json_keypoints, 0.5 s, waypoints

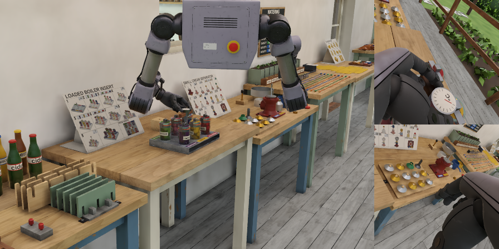R 496 -329 317, 6 0 -100, 100 0 6, 96, tips 15 -12 123, 26 105 124, 5 106 125, -16 106 122, -40 102 103. L 371 158 167, -60 -61 -52, -77 63 14, 26, tips 16 -18 125, 23 -71 126, 5 -45 62, -12 -44 55, -28 -40 51. Base. Camera -1772 4 709, 96 6 -28, 7 -100 2
{"right": {"points": [488.3, -329.7, 436.6, 438.0, -329.4, 313.2, 553.8, -329.5, 320.5], "thumb": [15.0, -12.1, 123.1], "index": [25.9, 105.4, 124.4], "middle": [5.0, 106.3, 125.3], "ring": [-16.1, 106.2, 121.7], "little": [-39.7, 102.0, 103.2]}, "left": {"points": [442.5, 231.7, 229.5, 353.4, 172.7, 170.4, 388.3, 144.1, 163.8], "thumb": [15.7, -17.8, 124.5], "index": [22.7, -71.4, 125.9], "middle": [5.0, -45.4, 62.4], "ring": [-11.8, -43.5, 55.5], "little": [-27.7, -40.1, 50.8]}, "base": [0.0, 0.0, 0.000]}

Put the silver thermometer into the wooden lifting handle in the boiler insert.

{"right": {"points": [488.3, -329.7, 436.8, 438.0, -329.5, 313.4, 553.8, -329.5, 320.7], "thumb": [15.0, -12.0, 123.1]}, "left": {"points": [451.5, 245.0, 263.9, 356.8, 190.6, 205.8, 402.8, 152.9, 197.2], "thumb": [15.5, -7.4, 124.6], "index": [23.8, -84.0, 125.9], "middle": [5.0, -43.4, 69.6], "ring": [-11.8, -40.5, 61.5], "little": [-26.7, -37.1, 55.8]}}
